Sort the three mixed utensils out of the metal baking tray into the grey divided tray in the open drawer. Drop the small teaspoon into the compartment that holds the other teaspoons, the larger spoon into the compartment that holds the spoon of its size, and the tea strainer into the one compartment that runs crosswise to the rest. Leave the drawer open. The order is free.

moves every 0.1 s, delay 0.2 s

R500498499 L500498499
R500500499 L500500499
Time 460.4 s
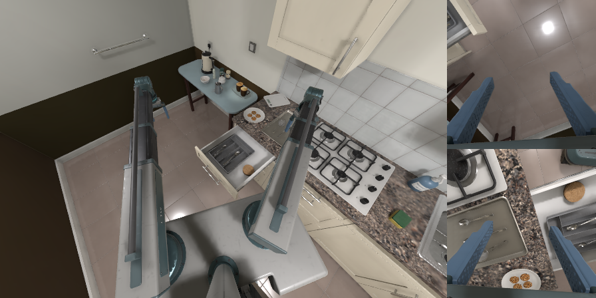C557 R603674397500600500404500472080e590611376 L397674420499600500404499471080e404611395

R500505499e500506500 L500505499e500506500
R499511498e500513500 L499511499e500513500
R499517499e500518500 L499517499e499518500
R499523499e500521500 L499523498e500521500
R500528499e500523500 L500528498e500523500
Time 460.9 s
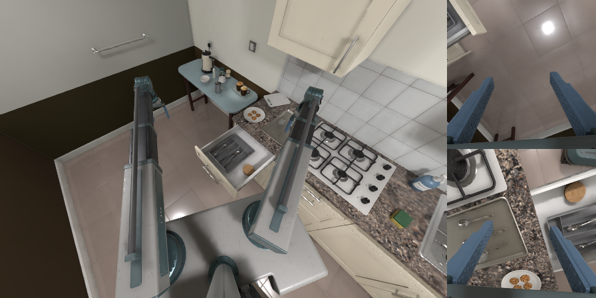C557 R603674397500600500404500472080e590611376 L397674420499600500404499471080e404611395

R500528498e500524500 L500528499e500524500
R500528499e500523500 L500528499e500523501
R500527499e500523500 L500527499e500523500
R500528499e500523500 L500528499e500523500
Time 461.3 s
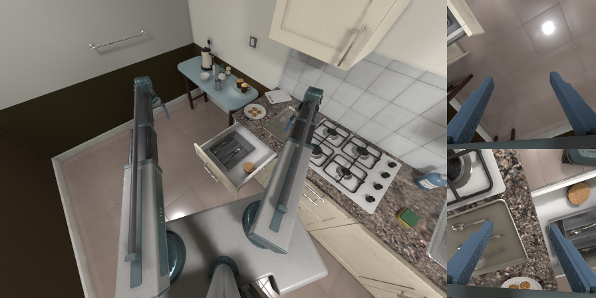C557 R603674397500600500404500472080e590611376 L397674420499600500404499471080e404611395

R499528498e500523500 L499528499e500523500
R499528499e500523500 L499528499e500523500
R499528499e500523500 L499528498e500523500
R500528499e500523500 L500528499e500523500
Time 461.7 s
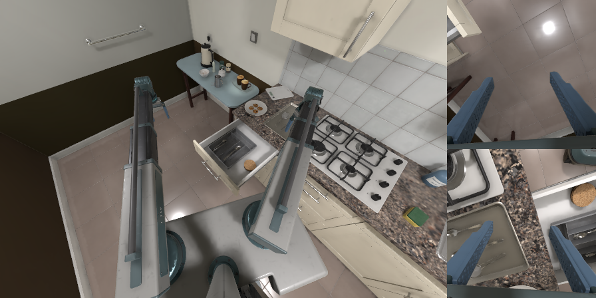C557 R603674397500600500404500472080e590611376 L397674420499600500404499471080e404611395

R500528499e500523500 L500528499e500523500
R500528499e500523500 L500528499e500523500
R500527499e500523500 L500527499e500523500
R500523499e500523500 L500523499e500523500
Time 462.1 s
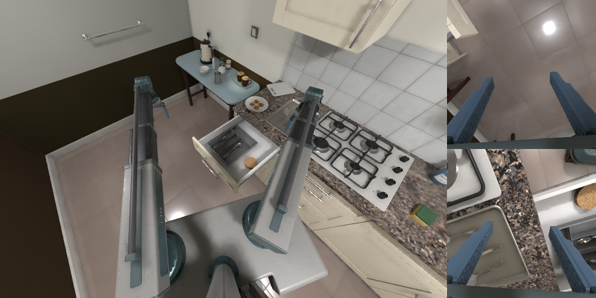C557 R603674397500600500404500472080e590611376 L397674420499600500404499471080e404611395

R500515499e500517500 L500515499e500517500
R499506498e500508500 L499506498e500508500
hold
hold
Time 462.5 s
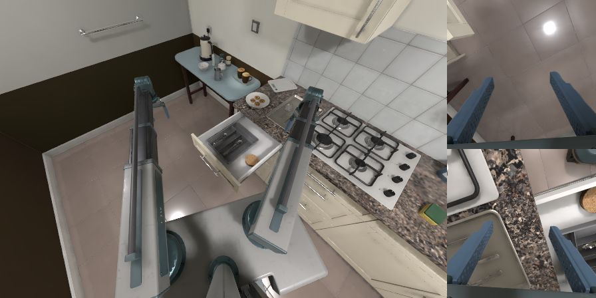C557 R603674397500600500404500472080e590611376 L397674420499600500404499471080e404611395

L500498499
hold
R500498500500500500460
R501498505500503500460
R502498512501507500460
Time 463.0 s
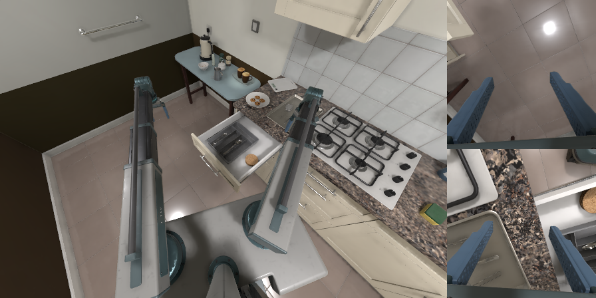C557 R603674397500600500404500472080e590611376 L397674420499600500404499471080e404611395

R503498521501512499500
R503498528500515499500
R504498533500518499460
R504498535500519499473
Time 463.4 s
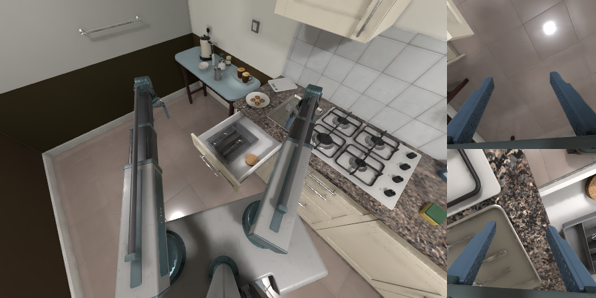C557 R604674404501600500401501483065e591611380 L397674420499600500404499471080e404611395

R505498536500520498500
R505498536500520498500
R504498535500519499500
R504498536500519499500
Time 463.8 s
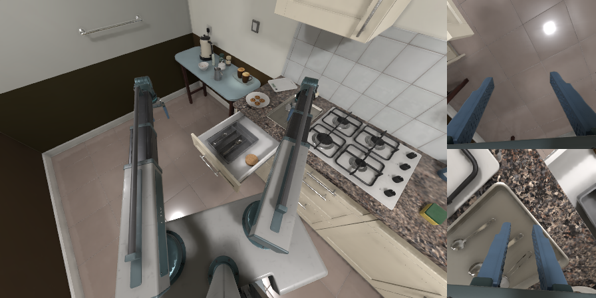C557 R606674419503600499401503511030e593611395 L397674420499600500404499471080e404611395

R505498536500520499500
R505498536500520498500
R504498536500520498500
R504498535500519499500
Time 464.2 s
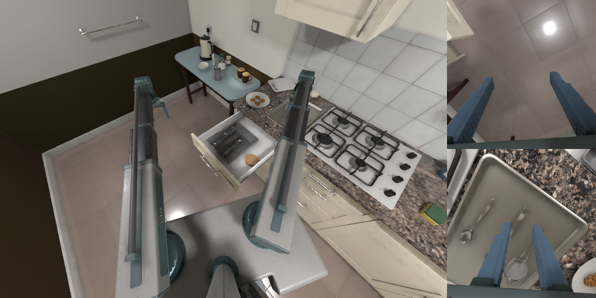C557 R608674434504600498408504538030e594611411 L397674420499600500404499471080e404611395

R504498533500519499500
R504498531500517499500
R503498525500514499500
R502498518500510500500
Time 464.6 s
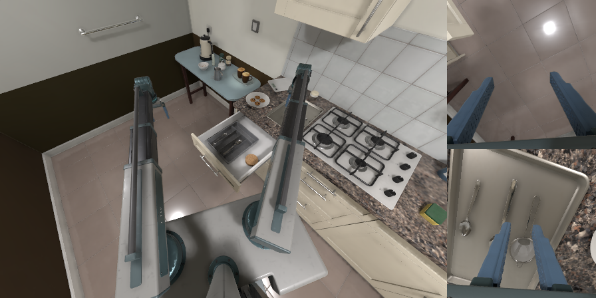C557 R610674449505600496422506562030e596611426 L397674420499600500404499471080e404611394

R500498509500506500500
hold
hold
hold
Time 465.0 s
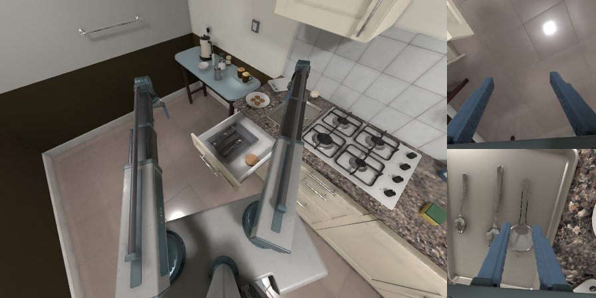C557 R611674456505600495430507571030e598611436 L397674420499600500404499471080e404611394

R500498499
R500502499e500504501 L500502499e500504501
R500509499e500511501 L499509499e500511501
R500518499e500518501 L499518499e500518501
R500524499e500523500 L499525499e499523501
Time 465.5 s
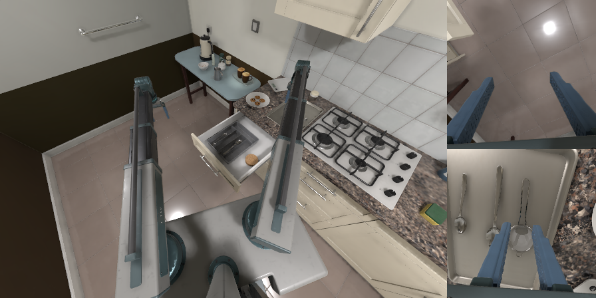C557 R611674456505600495430507571030e597611436 L397674420499600500404499471080e404611395

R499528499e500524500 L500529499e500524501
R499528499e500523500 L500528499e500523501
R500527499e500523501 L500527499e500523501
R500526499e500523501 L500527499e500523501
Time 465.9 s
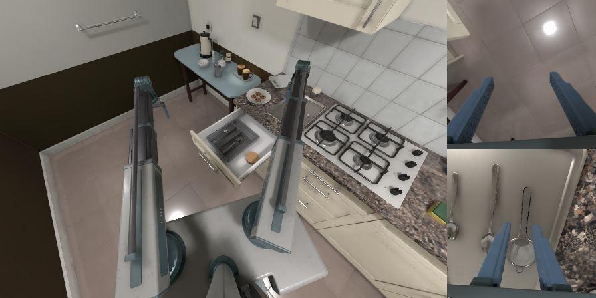C557 R611674456505600495430507571030e598611436 L397674420499600500404499471080e404611394

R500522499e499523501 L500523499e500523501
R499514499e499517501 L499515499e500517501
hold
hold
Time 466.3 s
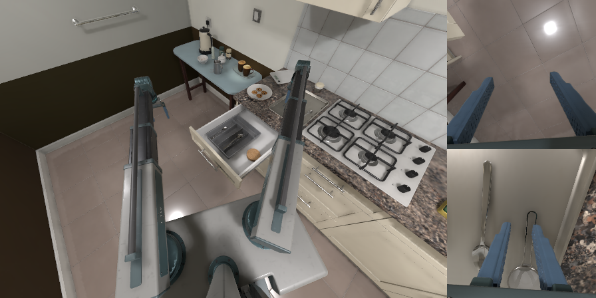C557 R611674456505600495430507571030e598611436 L397674420499600500404499471080e404611395

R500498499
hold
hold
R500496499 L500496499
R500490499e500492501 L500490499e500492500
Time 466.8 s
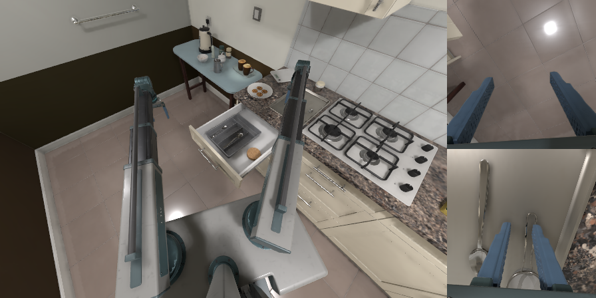C557 R611674456505600496430507571030e598611436 L397674420499600500404499471080e404611395

R500483499e499486501 L500484499e500486500
R499481498e499484501 L500482499e500484500
R499487499e499490501 L500488499e500490501
hold
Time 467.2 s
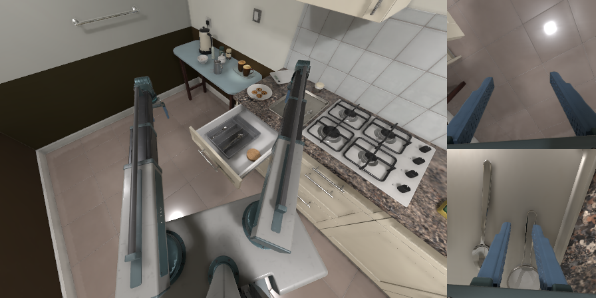C557 R611674456505600495430507571030e598612436 L397674420499600500404499471080e404612395

R500498499
hold
hold
hold
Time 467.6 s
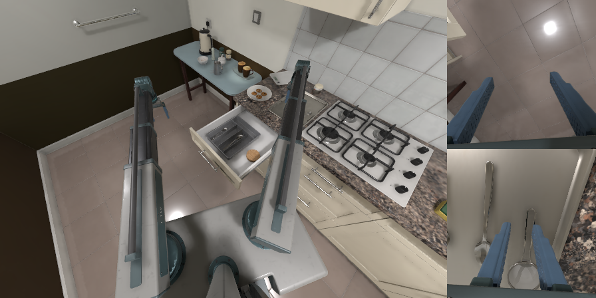C557 R611674456505600495430507571030e597611436 L397674420499600500404499471080e404611395

R502498504
R504498509500499500500
R508498515
R509498518500499500500
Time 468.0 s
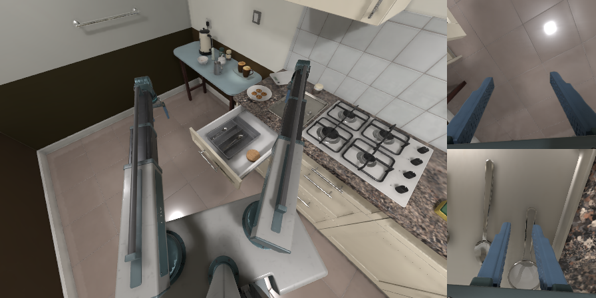C557 R611674457505600495430507571030e598611436 L397674420499600500404499471080e404611395

R509498516500499500500
R506498512
R503497506
hold
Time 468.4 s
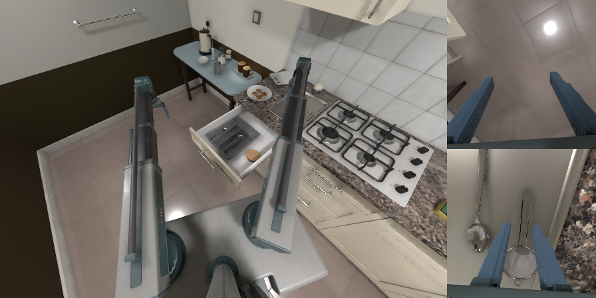C557 R615674464505600495429507570030e601611443 L397674420499600500404499471080e404611395

hold
hold
R500500499 L499500499
R500506499e500508500 L499506499e500508500
R500512499e499514500 L500512499e500514500
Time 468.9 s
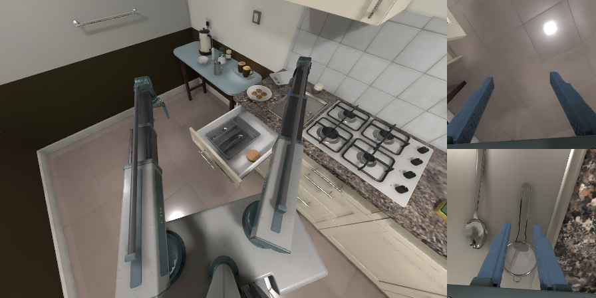C557 R616674465505600495429507570030e602611445 L397674420499600500404499471080e404611395

R499513499e499515500 L500513499e500515500
R499507499e499510500 L500508499e500510500
hold
hold
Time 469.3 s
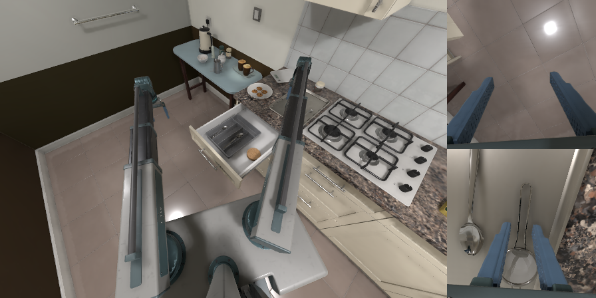C557 R616674465505600495429507570030e602611445 L397674420499600500404499471080e404611395

R500497499500499500470
hold
hold
hold
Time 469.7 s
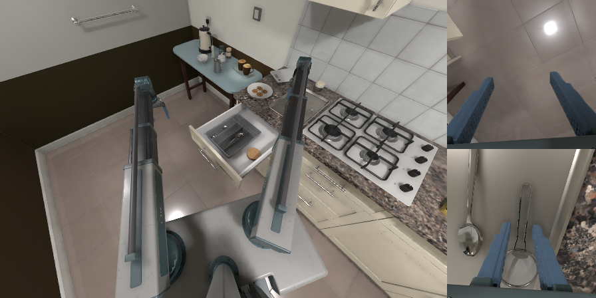C557 R616674465505600495428507570030e602611445 L397674420499600500404499471080e404611395

hold
hold
hold
hold
